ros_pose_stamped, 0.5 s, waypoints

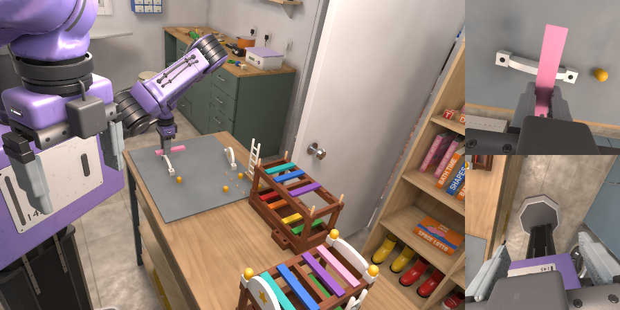R 348 -90 544, 0 0 -100, 0 -100 0, 94. L -70 558 103, 0 1 -100, 86 -50 -1, 21. Base. Camera 644 -273 793, -37 76 -54, 87 49 10
right_pose: {position: {x: 0.3476, y: -0.0896, z: 0.5442}, orientation: {x: 1.000, y: -0.001, z: 0.001, w: 0.001}}
right_gripper: {position: 0.0940}
left_pose: {position: {x: -0.0697, y: 0.5577, z: 0.1030}, orientation: {x: -0.867, y: -0.498, z: -0.001, w: 0.004}}
left_gripper: {position: 0.0208}
base: {forward: 0.0000, left: 0.0000, turn_left: 0.000}

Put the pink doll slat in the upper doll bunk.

right_pose: {position: {x: 0.3478, y: -0.0898, z: 0.5441}, orientation: {x: 1.000, y: -0.001, z: 0.000, w: 0.000}}
left_pose: {position: {x: 0.1262, y: 0.5217, z: 0.1621}, orientation: {x: -0.865, y: -0.502, z: -0.003, w: 0.000}}
left_gripper: {position: 0.0118}
base: {forward: -0.0001, left: 0.0000, turn_left: 0.000}
